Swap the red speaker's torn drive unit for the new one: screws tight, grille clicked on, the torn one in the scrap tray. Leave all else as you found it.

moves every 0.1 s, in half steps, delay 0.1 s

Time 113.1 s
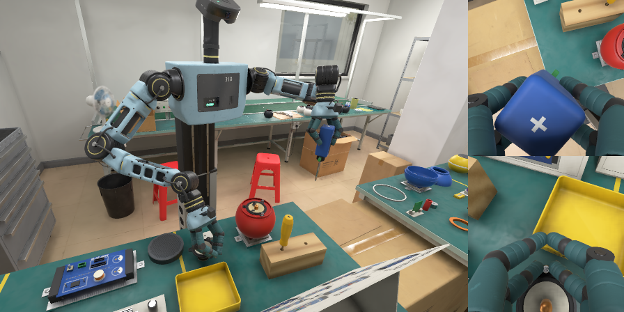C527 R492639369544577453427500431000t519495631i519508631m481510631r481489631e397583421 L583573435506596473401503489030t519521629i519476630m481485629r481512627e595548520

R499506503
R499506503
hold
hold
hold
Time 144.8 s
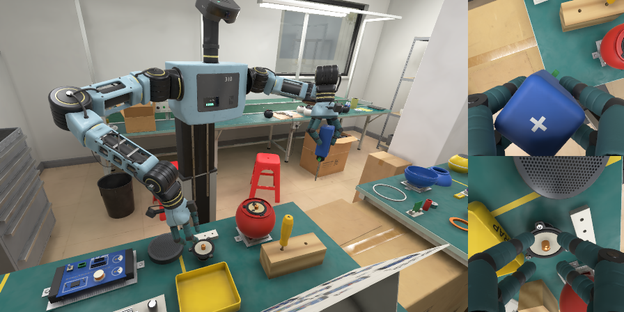C527 R475631378526596507503492600022t519481631i519519631m481520631r481480631e396544398 L582573435506596473401503489030t520521629i519475631m481485629r481512627e595548520

R545458518508566546500 Li502536483m502527484r502477487
R544458521509566545500 Li502536483m502527484r502477487
R547460522513564543500 Li502536483m502527484r502477487
R547460522518564540500 Li502536483m502527484r502477487
R551462522525564536500 Li502536483m502527484r502477487
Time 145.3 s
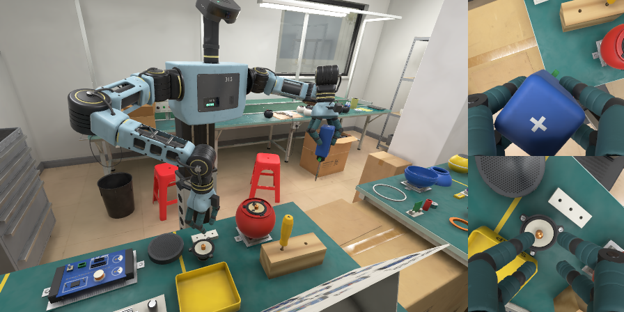C527 R484622382496600508552495585022t519481631i519519631m481520631r481480631e414543389 L583573435506596473401503489030t520521629i519475631m481485629r481512627e595548520

R551462522533564530500e592502488 Li502536483m502527484r502477487
R554462523537564525500e581504494 Li502536483m502527484r502477487
R554464523540564521500e572508498 Li502536483m502527484r502477487
R554468523540564521500 Li502536483m502527484r502477487
R552472524540564519500 Li502536483m502527484r502477487
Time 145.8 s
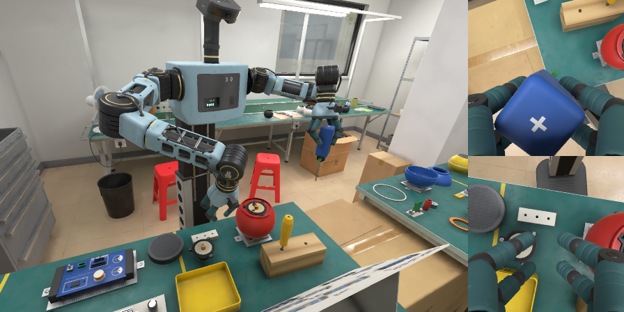C527 R495614387483591537587496550023t519481631i519519631m481520631r481480631e433543387 L583573435506596473401503489030t520521629i519475631m481485629r481512627e595548520

R550476524541564516500 Li502536483m502527484r502477487
R549478523541564507500 Li502536483m502527484r502477487
R548482524543566499500 Li502536483m502527484r502477487
R545486523543566492500 Li502536483m502527484r502477487
R543490524544566489500e471534505 Li502536483m502527484r502477487
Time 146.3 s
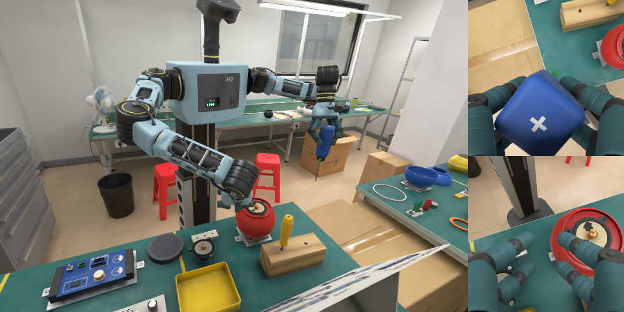C527 R508608392500574568600497502023t519481631i519519631m481520631r481480631e440549388 L583573435506596473401503489030t520521629i519475631m481485629r481512627e595548520

R545492523543566487500e463534507 Li502536483m502527484r502477487
R545492523543566487500e457534508 Li502536483m502527484r502477487
R544492526543564487500e449546515 Li502536483m502527484r502477487
R534494520535552489500e455548518 Li502536483m502527484r502477487
R518496513521532493500e471532514 Li502536483m502527484r502477487
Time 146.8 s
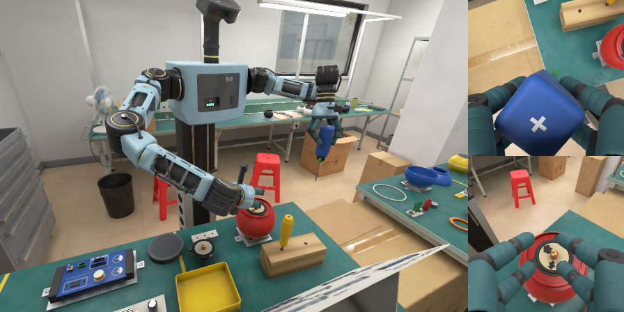C527 R519606398541548578589498454023t519481631i519519631m481520631r481480631e431556390 L583573435506596473401503489030t520521629i519475631m481485629r481512627e595548520

Li502536483m502527484r502477487
Li502536483m502527484r502477487
Li502536483m502527484r502477487
Li502536483m502527484r502477487
Li502536483m502527484r502477487
